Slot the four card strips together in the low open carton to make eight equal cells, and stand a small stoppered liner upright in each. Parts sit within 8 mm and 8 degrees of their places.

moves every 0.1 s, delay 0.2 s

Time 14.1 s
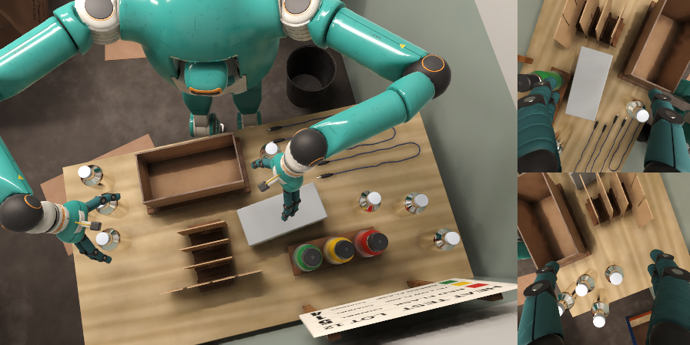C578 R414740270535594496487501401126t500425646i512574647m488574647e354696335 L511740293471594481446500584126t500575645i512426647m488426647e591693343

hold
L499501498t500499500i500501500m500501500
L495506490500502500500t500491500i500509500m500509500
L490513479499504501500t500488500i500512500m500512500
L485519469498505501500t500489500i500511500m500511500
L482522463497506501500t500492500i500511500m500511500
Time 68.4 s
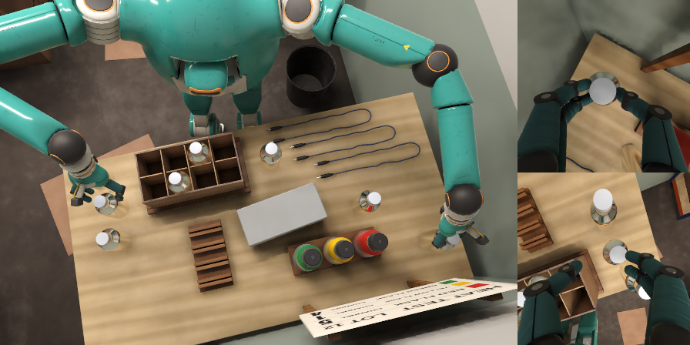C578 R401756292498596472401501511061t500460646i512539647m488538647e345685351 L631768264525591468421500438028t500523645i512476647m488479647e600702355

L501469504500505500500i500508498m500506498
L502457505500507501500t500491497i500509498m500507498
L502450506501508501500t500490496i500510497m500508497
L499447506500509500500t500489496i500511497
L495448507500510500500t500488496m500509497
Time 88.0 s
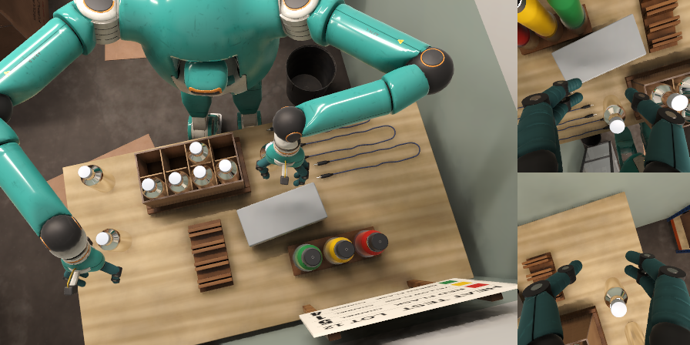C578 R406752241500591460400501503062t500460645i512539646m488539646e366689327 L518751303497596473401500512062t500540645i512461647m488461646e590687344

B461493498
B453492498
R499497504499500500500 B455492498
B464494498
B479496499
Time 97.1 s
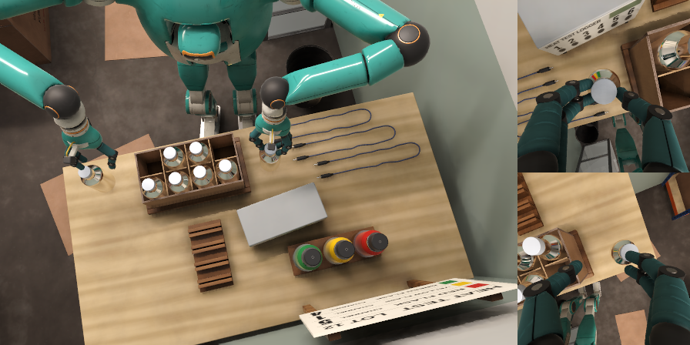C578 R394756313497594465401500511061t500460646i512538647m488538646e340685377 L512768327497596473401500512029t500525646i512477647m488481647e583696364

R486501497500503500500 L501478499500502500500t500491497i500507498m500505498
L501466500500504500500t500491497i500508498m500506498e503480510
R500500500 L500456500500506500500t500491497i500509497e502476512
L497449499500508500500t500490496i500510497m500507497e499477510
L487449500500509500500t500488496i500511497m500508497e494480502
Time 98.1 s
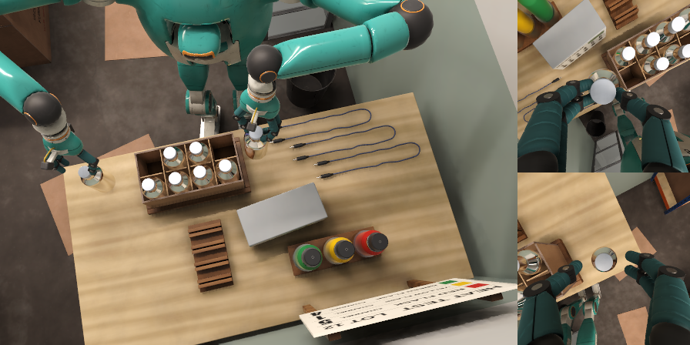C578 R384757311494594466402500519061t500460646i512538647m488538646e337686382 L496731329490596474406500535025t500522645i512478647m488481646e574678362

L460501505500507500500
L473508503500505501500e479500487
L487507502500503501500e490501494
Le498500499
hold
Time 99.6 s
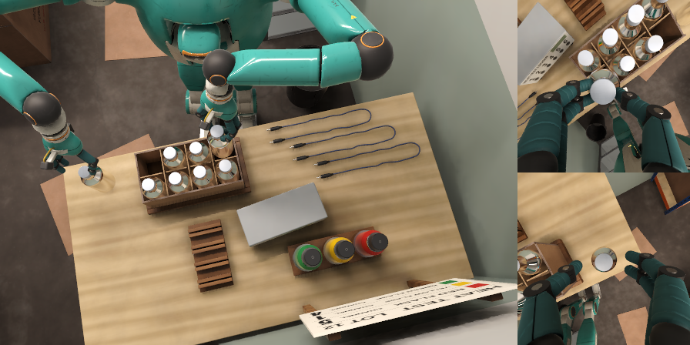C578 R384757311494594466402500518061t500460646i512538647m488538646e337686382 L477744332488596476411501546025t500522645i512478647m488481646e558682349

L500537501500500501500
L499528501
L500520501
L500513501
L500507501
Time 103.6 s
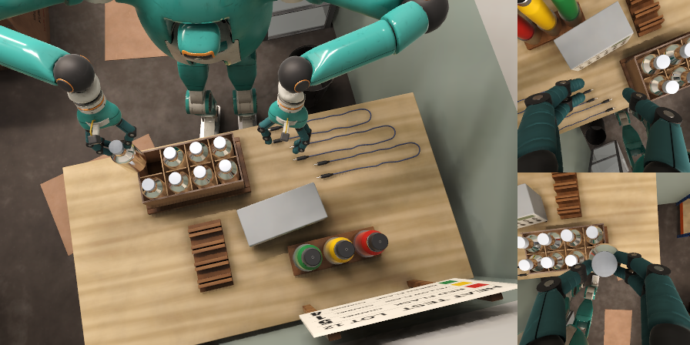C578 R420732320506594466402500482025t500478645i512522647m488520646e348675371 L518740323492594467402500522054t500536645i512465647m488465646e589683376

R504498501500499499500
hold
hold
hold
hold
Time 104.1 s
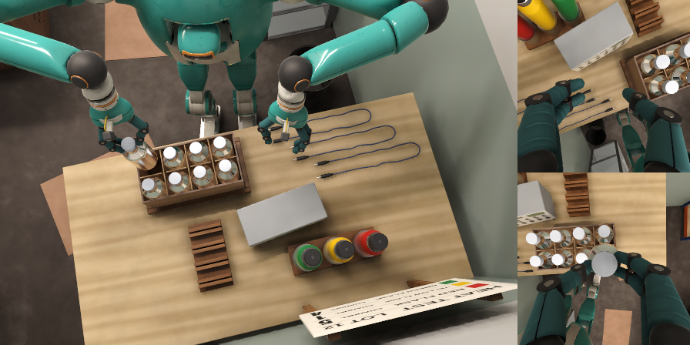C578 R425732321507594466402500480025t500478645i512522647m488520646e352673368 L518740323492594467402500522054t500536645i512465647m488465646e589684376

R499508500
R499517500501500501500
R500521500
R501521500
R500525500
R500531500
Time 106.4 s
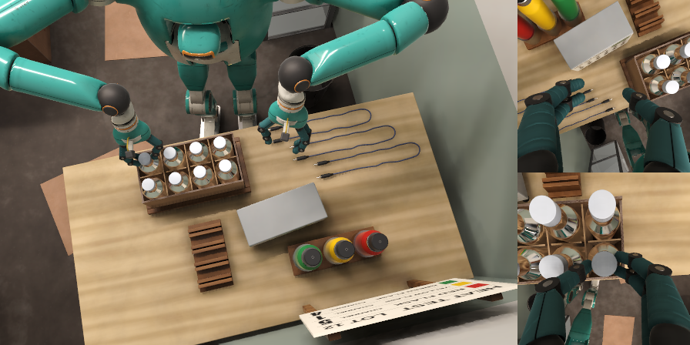C578 R425766321507594467402500480029t500476646i512524647m488522646e353688359 L518740323492594467402500522054t500536645i512465647m488465646e589684376

R481463484500505500500 L500500500
R474467478501505500500e490487517
R468475473500505500500t500498500
R465480471500505500500
R466484472500504500500
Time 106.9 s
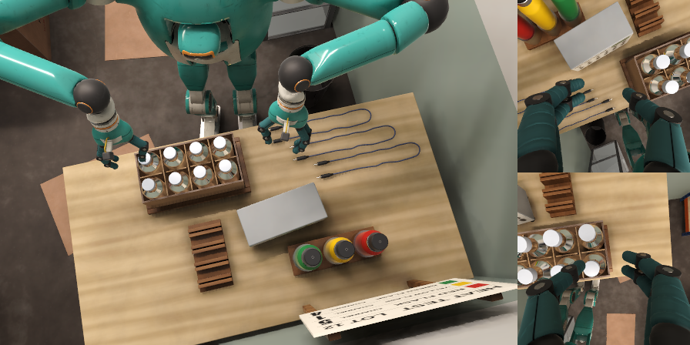C578 R417749314504594467401500487053t500464646i512535647m488534647e349681366 L518740323492594467402500522054t500536645i512465647m488465646e589683376

R472487476499504500500
R480491483
R489495491
R496499497500501500500
hold
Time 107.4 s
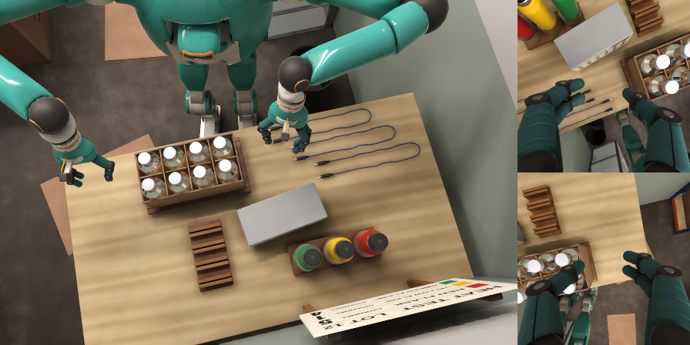C578 R401741301502594466400500494055t500463646i512536647m488535646e345681371 L518740323492594467402500522054t500536645i512465647m488465646e589684376

hold
hold
hold
hold
hold
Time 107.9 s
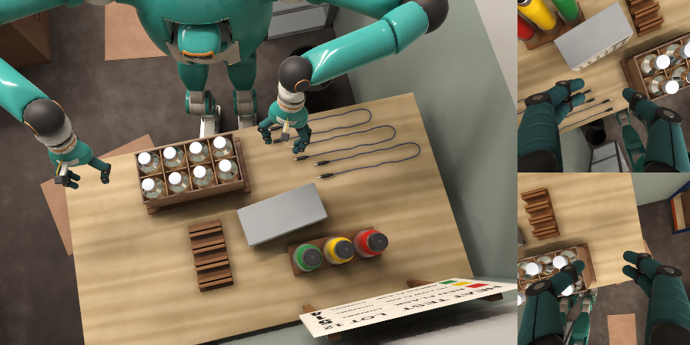C578 R400740300502594466400500495055t500463646i512536647m488535646e345681371 L518740323492594467402500522054t500536645i512465647m488465646e589683376

hold
hold
hold
hold
hold
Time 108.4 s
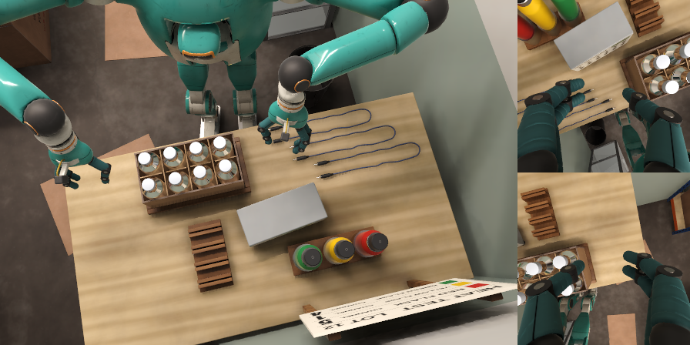C578 R400740300502594466400500495055t500463646i512536647m488535646e345681371 L518740323492594467402500522054t500536645i512465647m488465646e589683376

done
